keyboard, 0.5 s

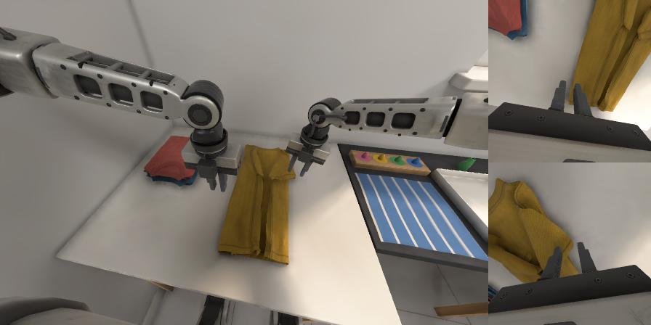R 174 398 367, -10 99 2, 91 10 -41, 30. L -64 326 249, 0 100 0, 98 0 -18, 16. Base. Camera 438, 0 70 71, 100 0 0

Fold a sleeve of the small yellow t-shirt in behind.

R> d3 f21 w2 i1 q2 j3
